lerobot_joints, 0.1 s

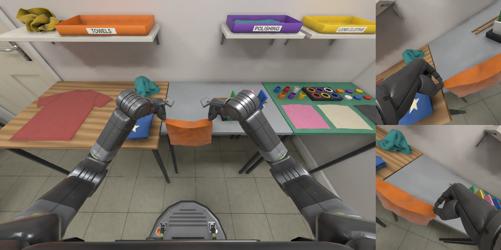R joints 42 24 -33 119 25 -95 48, 498 -103 136, 8 20 -98, 100 0 8, 0, tips 15 39 124, 17 53 124, 7 45 67, -10 42 60, -22 41 54. L joints 41 22 -31 117 24 -96 45, 503 111 133, 7 -17 -98, -100 0 -7, 0, tips 16 -38 123, 17 -53 124, 6 -45 63, -10 -43 56, -22 -42 51. Torso joints 260. Base. Head 0 47. Camera 105 0 564, 63 0 -78, 0 -100 0
{"right_j1.pos": 42.0, "right_j2.pos": 23.9, "right_j3.pos": -33.0, "right_j4.pos": 118.6, "right_j5.pos": 24.9, "right_j6.pos": -95.1, "right_j7.pos": 48.1, "right_grip.pos": 0, "right_thumb_x.pos": 15.5, "right_thumb_y.pos": 39.0, "right_thumb_z.pos": 123.6, "right_index_x.pos": 16.6, "right_index_y.pos": 53.1, "right_index_z.pos": 124.4, "right_middle_x.pos": 6.9, "right_middle_y.pos": 44.5, "right_middle_z.pos": 66.6, "right_ring_x.pos": -9.7, "right_ring_y.pos": 41.6, "right_ring_z.pos": 59.6, "right_little_x.pos": -21.5, "right_little_y.pos": 40.9, "right_little_z.pos": 53.7, "left_j1.pos": 41.3, "left_j2.pos": 22.5, "left_j3.pos": -31.1, "left_j4.pos": 117.3, "left_j5.pos": 23.5, "left_j6.pos": -96.0, "left_j7.pos": 44.5, "left_grip.pos": 0, "left_thumb_x.pos": 15.8, "left_thumb_y.pos": -38.4, "left_thumb_z.pos": 123.2, "left_index_x.pos": 16.7, "left_index_y.pos": -52.8, "left_index_z.pos": 124.3, "left_middle_x.pos": 6.5, "left_middle_y.pos": -45.2, "left_middle_z.pos": 62.7, "left_ring_x.pos": -10.1, "left_ring_y.pos": -43.0, "left_ring_z.pos": 56.1, "left_little_x.pos": -22.1, "left_little_y.pos": -42.0, "left_little_z.pos": 51.2, "t1.pos": 260.4, "forward.pos": 0.0, "left.pos": 0.0, "turn_left.pos": 0.0, "pan.pos": -0.1, "tilt.pos": 47.1}

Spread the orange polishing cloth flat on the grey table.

{"right_j1.pos": 42.4, "right_j2.pos": 23.0, "right_j3.pos": -33.4, "right_j4.pos": 112.8, "right_j5.pos": 25.1, "right_j6.pos": -91.7, "right_j7.pos": 46.3, "right_grip.pos": 0, "right_thumb_x.pos": 15.7, "right_thumb_y.pos": 40.9, "right_thumb_z.pos": 123.1, "right_index_x.pos": 16.7, "right_index_y.pos": 51.4, "right_index_z.pos": 123.8, "right_middle_x.pos": 6.9, "right_middle_y.pos": 44.5, "right_middle_z.pos": 66.7, "right_ring_x.pos": -9.7, "right_ring_y.pos": 41.6, "right_ring_z.pos": 59.7, "right_little_x.pos": -20.9, "right_little_y.pos": 40.9, "right_little_z.pos": 53.1, "left_j1.pos": 42.0, "left_j2.pos": 21.6, "left_j3.pos": -31.5, "left_j4.pos": 111.3, "left_j5.pos": 23.9, "left_j6.pos": -92.6, "left_j7.pos": 42.8, "left_grip.pos": 0, "left_thumb_x.pos": 16.4, "left_thumb_y.pos": -46.8, "left_thumb_z.pos": 120.4, "left_index_x.pos": 18.2, "left_index_y.pos": -45.5, "left_index_z.pos": 121.0, "left_middle_x.pos": 6.5, "left_middle_y.pos": -44.6, "left_middle_z.pos": 63.0, "left_ring_x.pos": -10.3, "left_ring_y.pos": -42.4, "left_ring_z.pos": 56.5, "left_little_x.pos": -21.7, "left_little_y.pos": -42.0, "left_little_z.pos": 51.2, "t1.pos": 260.4, "forward.pos": 0.1, "left.pos": 0.0, "turn_left.pos": 0.0, "pan.pos": -0.1, "tilt.pos": 47.1}
